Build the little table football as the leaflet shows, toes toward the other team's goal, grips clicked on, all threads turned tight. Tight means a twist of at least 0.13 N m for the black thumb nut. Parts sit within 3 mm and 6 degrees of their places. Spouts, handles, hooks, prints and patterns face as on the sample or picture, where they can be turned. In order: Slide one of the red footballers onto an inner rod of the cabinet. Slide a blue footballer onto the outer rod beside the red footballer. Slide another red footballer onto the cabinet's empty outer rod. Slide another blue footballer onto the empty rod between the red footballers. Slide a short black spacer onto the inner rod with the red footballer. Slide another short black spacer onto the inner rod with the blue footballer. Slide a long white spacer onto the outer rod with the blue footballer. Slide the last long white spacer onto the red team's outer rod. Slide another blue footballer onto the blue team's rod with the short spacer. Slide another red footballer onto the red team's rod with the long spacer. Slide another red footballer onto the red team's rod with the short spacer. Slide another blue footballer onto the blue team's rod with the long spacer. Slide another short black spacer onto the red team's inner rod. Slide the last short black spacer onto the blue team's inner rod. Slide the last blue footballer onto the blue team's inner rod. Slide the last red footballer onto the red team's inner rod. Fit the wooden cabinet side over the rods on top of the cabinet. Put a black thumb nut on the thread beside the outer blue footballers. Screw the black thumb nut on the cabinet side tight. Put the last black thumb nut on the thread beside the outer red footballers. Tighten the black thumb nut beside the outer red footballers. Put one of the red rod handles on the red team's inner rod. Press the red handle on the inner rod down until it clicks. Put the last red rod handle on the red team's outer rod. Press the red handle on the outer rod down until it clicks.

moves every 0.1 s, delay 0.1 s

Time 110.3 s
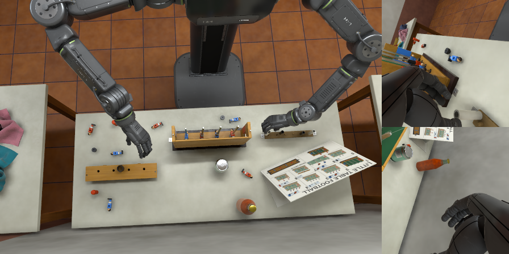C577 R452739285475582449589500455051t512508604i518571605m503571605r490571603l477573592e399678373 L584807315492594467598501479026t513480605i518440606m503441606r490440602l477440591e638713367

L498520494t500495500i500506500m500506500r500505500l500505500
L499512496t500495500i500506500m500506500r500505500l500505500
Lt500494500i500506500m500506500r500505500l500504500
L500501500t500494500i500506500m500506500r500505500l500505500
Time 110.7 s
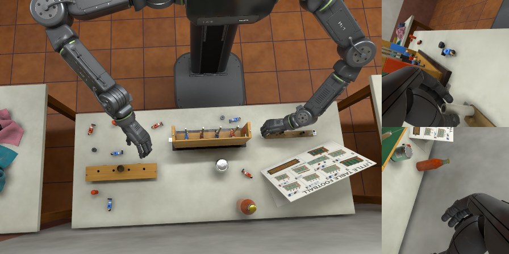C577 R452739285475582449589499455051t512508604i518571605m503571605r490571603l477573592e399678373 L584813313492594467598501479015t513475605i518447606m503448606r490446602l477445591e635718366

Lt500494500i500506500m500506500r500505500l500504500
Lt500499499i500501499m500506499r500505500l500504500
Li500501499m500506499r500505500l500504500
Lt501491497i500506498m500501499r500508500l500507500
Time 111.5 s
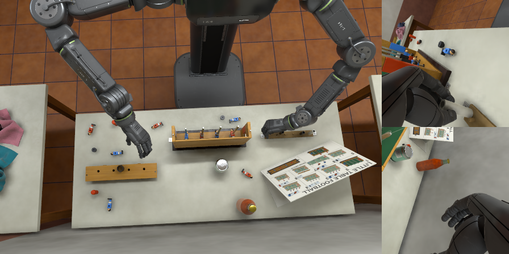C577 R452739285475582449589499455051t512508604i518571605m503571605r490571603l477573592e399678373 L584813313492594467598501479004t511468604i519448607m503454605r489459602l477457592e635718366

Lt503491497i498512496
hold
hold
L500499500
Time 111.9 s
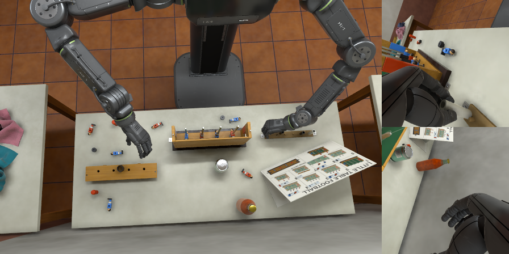C577 R452739285475582449589499455051t512508604i518571605m503571605r490571603l477573592e399678373 L584813313492594467598501479004t512469604i518449606m503455605r490459602l477457591e634718366

L500499500500500499500
hold
Lt503489496m501500500
L500500500
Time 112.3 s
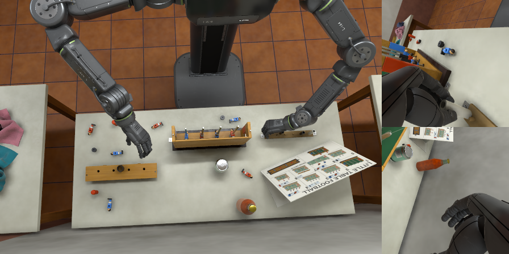C577 R452739285475582449589499455051t512508604i518571605m503571605r490571603l477573592e399678373 L584813313493594467598500479004t512469604i518449606m503455605r490459602l477457591e634718365

Lt503488496
hold
L500496501
L500491501e504492497
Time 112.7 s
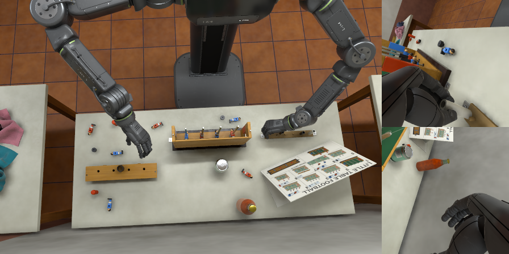C577 R452739285475582449589499455051t512508604i518571605m503571605r490571603l477573592e399678373 L584812313493594467598500479004t512469604i518449606m504455605r490459602l477457591e634718365

L500481502e509484498
L499469505501500500500e514476499
L495457510502499501500e519467502
L489448516502498501500i499513495
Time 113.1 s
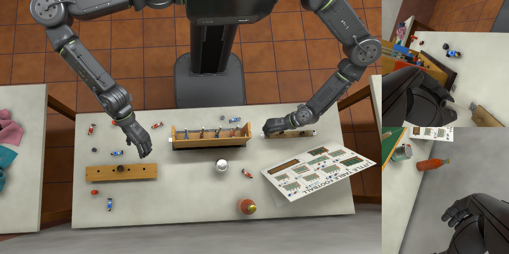C577 R452739285475582449589499455051t512508604i518571605m503571605r490571603l477573592e399678373 L584806314493594467598500479004t512469604i518449606m504455605r490459602l477457591e637713365

L481443521503497501500t503487496i499514495
L474442524503497501500
L467444524503496501500t503486495i500513495e509461495
L461447521503496501500e503463488
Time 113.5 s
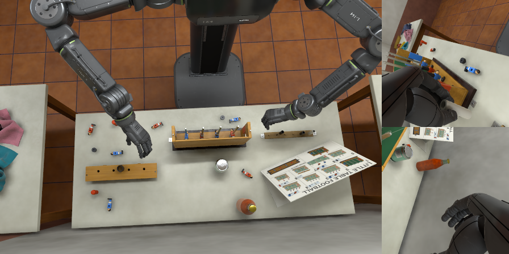C577 R452739285475582449589500455051t512508604i518571605m503571605r490571603l477573592e399678373 L576786321494595470599501483004t512469605i518449606m504455605r490459602l477457591e644697366

L455450517503496502500
L450453514503496502500
L446456510502496502500
L443460505502496502500
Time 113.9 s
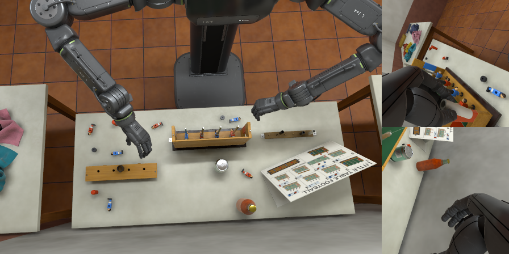C577 R452739285475582449589500455051t512508604i518571605m503571605r490571603l477573592e399678373 L563772325494596472599502487004t512469604i519449606m504455605r490459602l477457591e644689362

L441464501502496502500
L439468497501496502500
L438471493501496502500t504487496
L438475489501496503500
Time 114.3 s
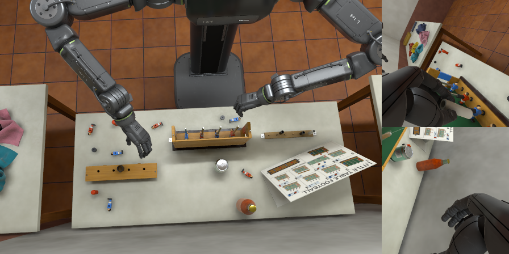C577 R452739285475582449589500455051t512508604i518571605m503571605r490571603l477573592e399678373 L543760325494596473600504491004t512469604i519449606m504455605r490459602l477457591e637691353

L437478486501496503500
L437481484500496503500
L436484482500496502500
L436487479500496502500e442506468
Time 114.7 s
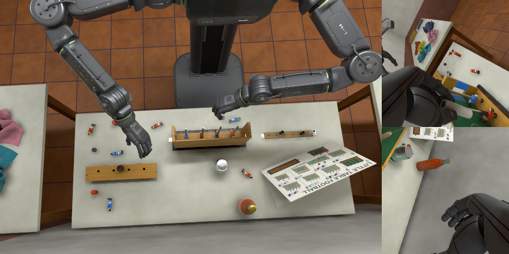C577 R452739285475582449589500455051t512508604i518571605m503571605r490571603l477573592e399678373 L520752320493596474600506496004t512469605i519449606m504455605r490459602l477457591e618696337

L437491477500497502500e441504472
L438495474499497502500t505487495i498514495e440504477
L445500476499497502500e446507484
L457505480498497502500e457507490
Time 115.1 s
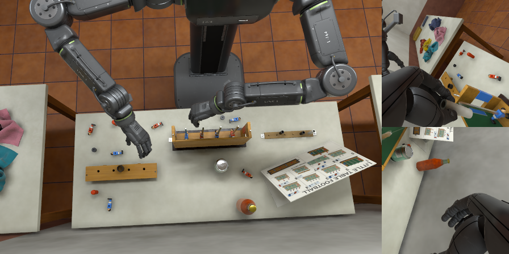C577 R451739285475582449589499455051t512508604i518571605m503571605r490571603l477573592e399678373 L499750311492596474600508500004t513469604i519449606m504455605r490459602l477457591e599697328

L473507487498497502500
L487505493m500502499
hold
hold
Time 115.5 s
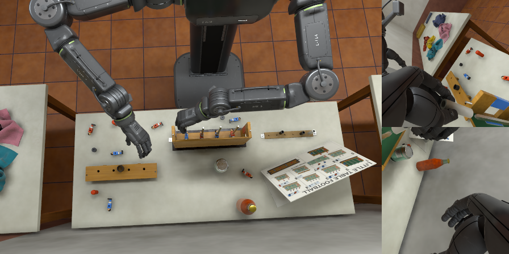C577 R452739285475582449589499455051t512508604i518571605m503571605r490571603l477573592e399678373 L492752308492596473600509502004t514469604i519449606m504456604r490459602l477457591e592699327

hold
L501500501
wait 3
L502500502
hold
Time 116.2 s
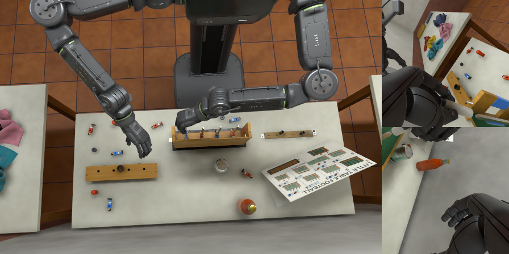C577 R452739285475582449589499455051t512508604i518571605m503571605r490571603l477573592e399678373 L492752308491596472600510502004t514469604i519449606m504456604r490459602l477457591e592699327

hold
L501499501
Lt502487496
hold
hold
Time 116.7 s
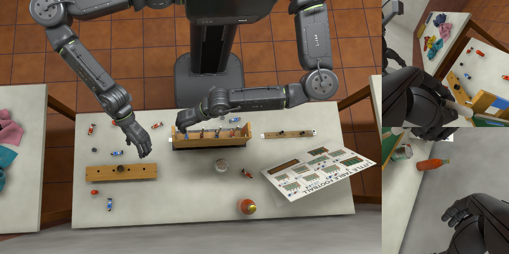C577 R452739285475582449589499455051t512508604i518571605m503571605r490571603l477573592e399678373 L492752308491596473600509502004t514469604i519449606m504456604r490459602l477457591e592699327

L502501500502500501500
L502503499504500502500
L503505498506500503500
L503506497506500503500
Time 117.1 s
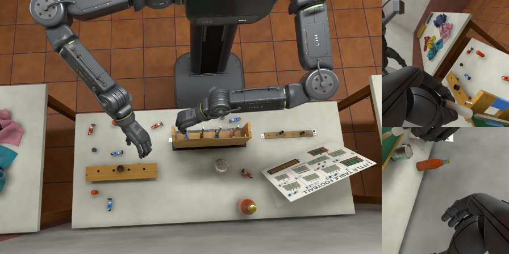C577 R452739285475582449589499455051t512508604i518571605m503571605r490571603l477573592e399678373 L492753308491596474599510502004t513469605i519449606m504456604r490459602l477457591e592699327

L503506497505500502500
L503506499
L502505500
L501505501
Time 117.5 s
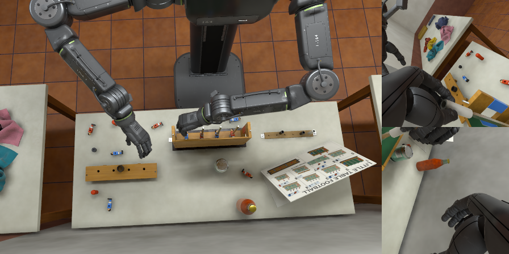C577 R452739285475582449589499455051t512508604i518571605m503571605r490571603l477573592e399678373 L493755306488597480599513503004t513469605i519449606m504456604r490459602l477457591e593700328

L501505501
L501505501
L501505501
L501505501
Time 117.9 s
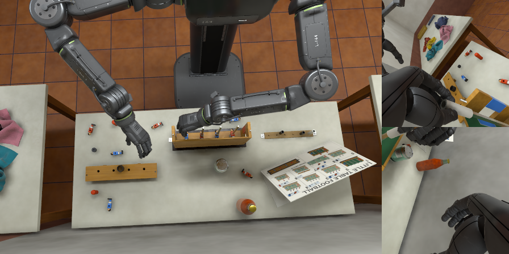C577 R452739285475582449589499455051t512508604i518571605m503571605r490571603l477573592e399678373 L493757306488597480599513503004t513469605i519449606m504456604r490459602l477457591e592701328

L501504502
hold
hold
hold
